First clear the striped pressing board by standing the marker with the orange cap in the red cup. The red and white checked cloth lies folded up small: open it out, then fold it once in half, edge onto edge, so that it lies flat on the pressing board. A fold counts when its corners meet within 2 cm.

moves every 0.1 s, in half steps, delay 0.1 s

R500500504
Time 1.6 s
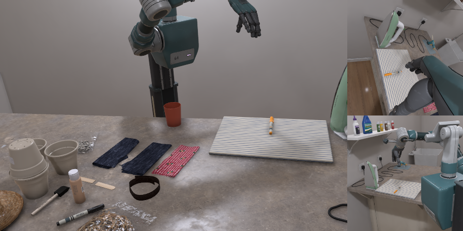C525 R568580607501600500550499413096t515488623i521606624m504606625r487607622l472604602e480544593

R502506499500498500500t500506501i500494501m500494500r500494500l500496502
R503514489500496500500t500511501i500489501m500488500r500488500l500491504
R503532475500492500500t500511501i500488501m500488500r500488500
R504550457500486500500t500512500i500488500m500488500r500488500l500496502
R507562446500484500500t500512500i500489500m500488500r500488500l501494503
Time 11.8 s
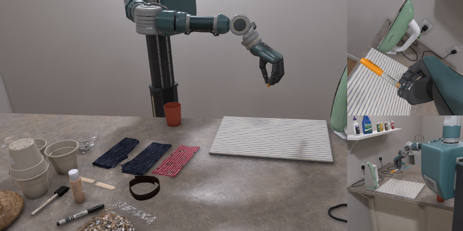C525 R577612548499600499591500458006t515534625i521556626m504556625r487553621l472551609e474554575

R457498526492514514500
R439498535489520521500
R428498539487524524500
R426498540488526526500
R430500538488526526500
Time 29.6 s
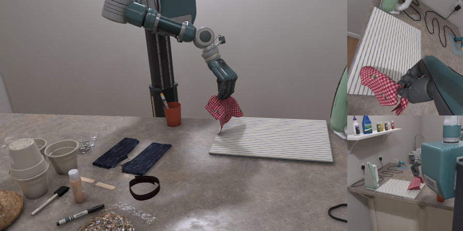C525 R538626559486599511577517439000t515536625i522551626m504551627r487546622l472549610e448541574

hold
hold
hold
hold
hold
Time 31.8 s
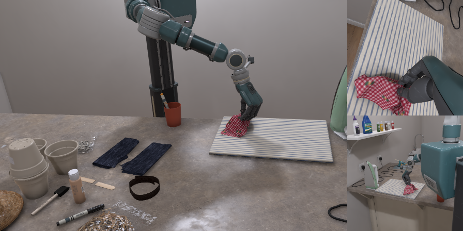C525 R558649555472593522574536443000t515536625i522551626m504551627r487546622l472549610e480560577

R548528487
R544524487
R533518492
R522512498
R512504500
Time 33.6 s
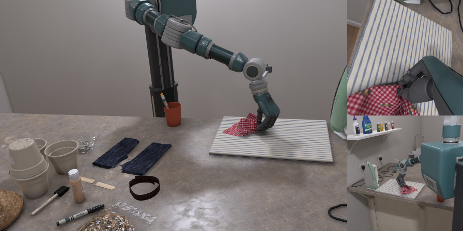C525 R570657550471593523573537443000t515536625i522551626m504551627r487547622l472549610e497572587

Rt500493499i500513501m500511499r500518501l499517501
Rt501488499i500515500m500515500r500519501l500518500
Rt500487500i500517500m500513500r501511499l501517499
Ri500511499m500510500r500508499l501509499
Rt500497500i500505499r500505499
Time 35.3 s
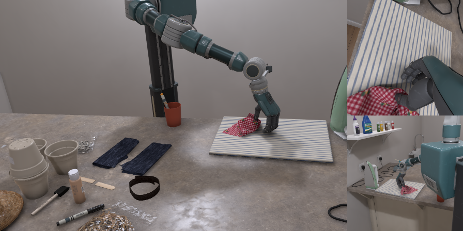C525 R571656550471593523573537443032t515523625i521570625m504571626r487571621l472573609e497571587

R511460498493502493500
R497450499491504489500t500497500i500504501m500503500r500503500l500504500
R474440500486506485500t500493500i500507501m500507500r500507500l500507500e440432459
R449430501485510483500i500506500e415416456
R432424504484512482500
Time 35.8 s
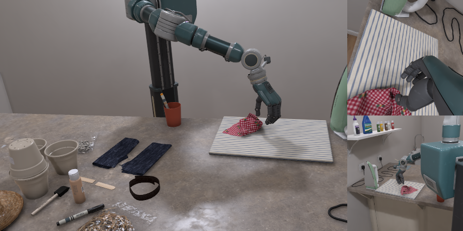C525 R570644549481597514575524438042t515519625i521575626m504575626r487576621l472578610e485556579

R427424507484514482500
R428428509484514482500
R440438509486512485500
R456454508491508489500
R475472506494504494500
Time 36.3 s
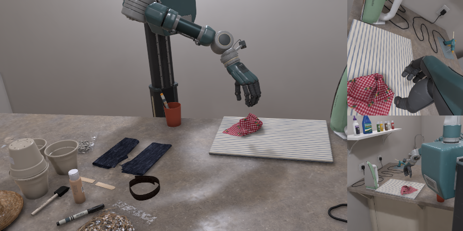C525 R554627549497600503570504428046t515516625i521577625m504578626r487578621l472579610e464541574

R490488503498502497500
hold
hold
hold
R501508509498504501500t500506500i500495500m500495500r500496500l501497500
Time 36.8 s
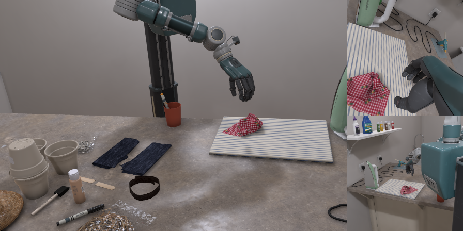C525 R551624549500600500568500427046t515516625i521577625m504578626r487578621l472579610e459540574

R499522514498508501500t500512500i500490500m500489500r500490500l501491500
R502542522500514500500t500506499i500498499m500498499r500493500l500494500
R503556528500518500500t501518496i499491498m500495498r500493500l500493500
R504564533498520501500t500503500i500495500m500495500r500497500l500498500
R504566533498520501500i500498501m500496501r500497500l500496500
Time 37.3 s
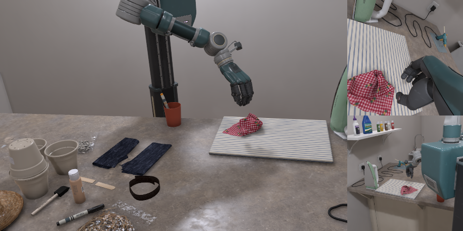C525 R552633553500600500560500420021t515532623i521567624m504570624r487568621l472570610e463547574

R503570531498520501500t500496501m500501500
R501572525497516499500t501515496i500493498m500496498
R502572518497510499500t500499500i500498500m500498500
R499568510496506498500t500505499i500496499m500498500
R499556505t499492502i500503501m500501501
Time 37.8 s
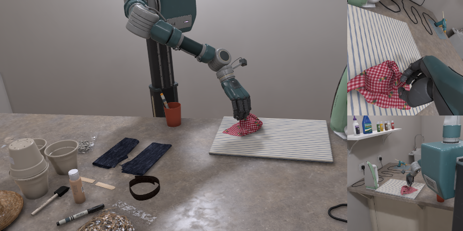C525 R552651558500600499549499413015t515534623i521563625m504565625r487566621l472568610e469560575

R499540503
R501522502t500494501
R502512503
hold
hold
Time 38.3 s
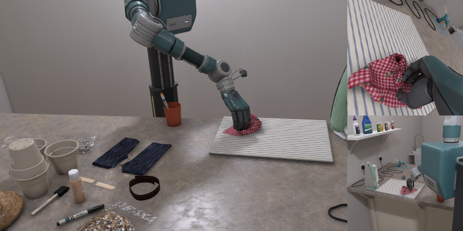C525 R552659558501600497548497412022t515528624i521565625m504566625r487566621l472568610e471564575

hold
R499502503
R499504503
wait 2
R501504502t500497500i500504500m500503500r500503500l500503500
R502502499t500496500i500505500m500504500
R503502498t500493500i500509500m500507500r500505500l500505500
R504502495i500507501r500503500
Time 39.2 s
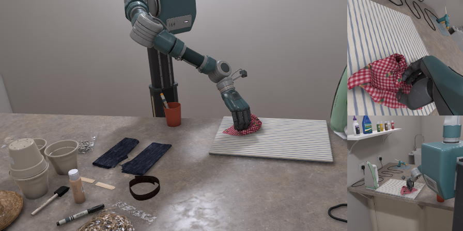C525 R552659558501600497548497412025t515527624i521567625m504567625r487568621l472570610e471564575

R503502498t500491501i500509501m500508501r500505500l500505500
R503502498t500492501i500508501m500507501
R503502498t500491500i500510500m500508500r500505500l500505500
R502502496t500492500r500503500
R502502496t500491500i500508500m500507500r500505500l500505500
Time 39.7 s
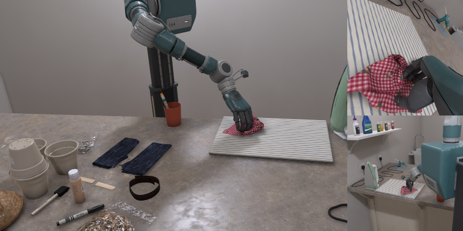C525 R553659556501600497548497412045t515518624i521578626m504577625r487575622l472576610e471564575

R502502496t500491500i500507500m500507500r500505500l500505500
R503502498t500490500i500506500m500507500r500505500l500505499
R502502499t500490499i500506499m500507500r500505500l500505499
R502502499t500492499r500504500
R502502496t500491499i500506499m500506500r500505500l501505500
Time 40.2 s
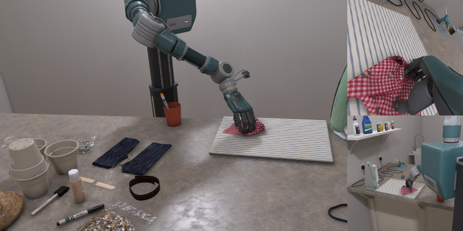C525 R554659555501600498548498412068t515505624i521588625m504588625r487583622l472585609e472565576

R502500496t500494500m500504500
R504500495t500499501i501505500m500506500r500505500l500505499
R504500495t500504501
R505500497t500502500i500505500m500506500r500505500l500504499
R503500498i500503500
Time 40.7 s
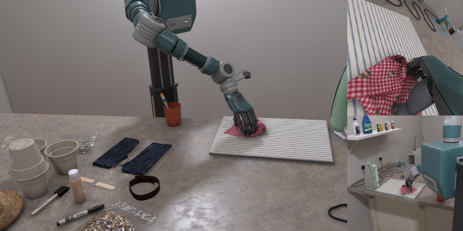C525 R555659553501600498548497412079t515500624i521594625m504594625r487589622l472592608e473565576

R502500496t501498500i500504500m500506500r500505500l500504499
R502500496t501497500
R505500497r500503500
R505500497t500496500i500503500m500504500r500504500l500504498
R503500498t500497500m500502500
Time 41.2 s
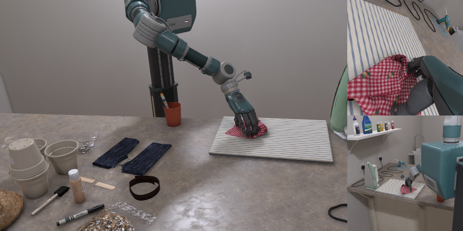C525 R555659552501600498548497412086t515498624i521599625m504600625r487596622l472595607e473565576

R503500498t500495500i500505500m500505500r500505500l500506497
R502500496t500498500i500503500m500503500r500502500l499504498
R504502495t500495500i500505499m500506501r500505500l499506497
R504502495t500497500i500503499m500504501r500503500l499504498
R503502498t500495499i500505498m499506500r501505500l499506497
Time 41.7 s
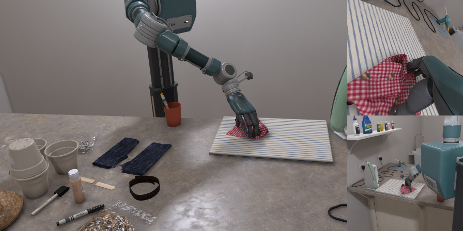C525 R556659550501600497548497412096t515491624i521605624m504606625r487603622l472600605e474565576

R503502498t500496499i500502499e508496502
R504500495t500498499i500499500
R505494492i500498501r500501500
R508482490m501500500
R508468490m501498500
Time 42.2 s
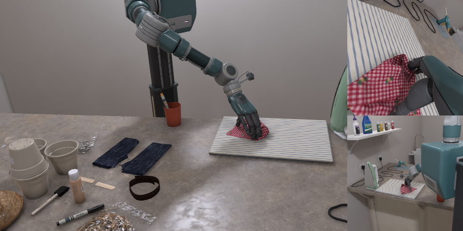C525 R557659548501600498548498412096t515487623i521607624m503611625r488607622l471605602e476564576

R504452495500498500500m501496500
R498438501500494500500t500507502i500497501m500494500r500497500l501498501
R493420504501486502500t500512502i500492501m500490500r500491500l501494503
R487408506501480502500t500514501i500489501m500487500r500489500l501492504
R483400506503476501500i500487500m500488500r500489500l500494503
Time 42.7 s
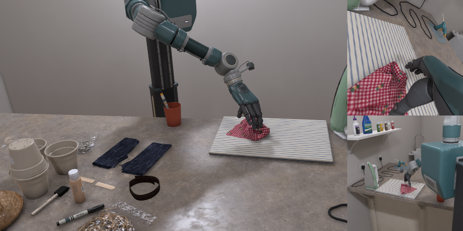C525 R558646547501600498552498415094t515493624i521602625m504603625r488603622l472602604e472555575

R484400508504474502500i500488500m500488500r500489500l500495503
R487420506504478502500i500488500m500488500r500489500l500494503
R493446507501484502500t500502498i500488500m500488500r500489500l500491503
R496476505t500508500i500488500m500488500r500488500l500488502
Rt500512500i500488500m500488500r500488500l500488500
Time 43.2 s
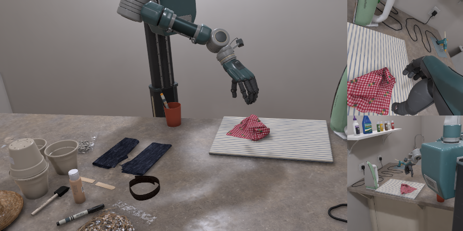C525 R554625548500600500567500426063t515504624i521581625m504583625r488584622l472590609e462541574

Rt500512500i500495500m500494500r500489500l500490499
Rt500511500i500496500m500495500r500495500l500491500
Rt500502500i500499500m499500500r500497500
Rt500508499i500493499m500496500
Rt500502500i500499500m500498500l500499500
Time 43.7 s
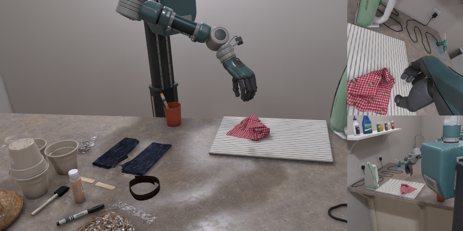C525 R554624548499600500568500427036t515520625i521570626m504571625r488571622l472573609e462540574

Rt500502500i500499500m500499500
R501500502500502500500i500501500m500501500
R501506502500508500500i500502500m500502500r500501500l500501500
R503514501500516500500t500499500i500504500m500502500r500503500l500502500
R505522497500526500500i500504500m500502500l500503500
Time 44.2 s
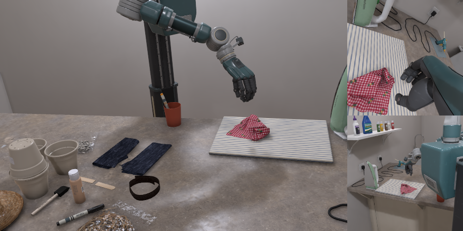C525 R554625548499600500564500423033t515522624i521570625m504571625r488571622l472573610e463541574

R509528495500532500500
R509532495500536500500e540518504
R509534495500538500500e543524504
R507532493498538501500e541528506
R506532494498538501500e539530507
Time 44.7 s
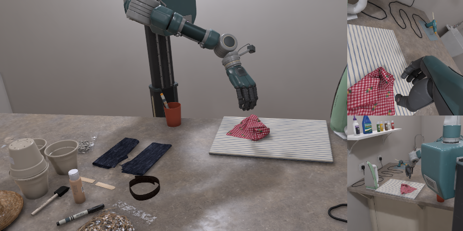C525 R555632546500600501540501408036t515521624i521572625m504572625r488573622l472575610e470545575

R506530494498536501500e540528508
R506530494500536500500e543532509
R507532493500538500500e544532511
R506534494500538500500
R507530493498536501500
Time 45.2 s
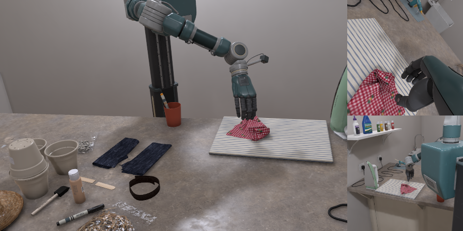C525 R557641543500600501508501400036t515521624i521572625m504572625r488573622l472575610e480552577

R507524496498530501500e527542514
R506518499497520499500e515542509
R500512500500512500500e506530506
R498504501500506500500
hold
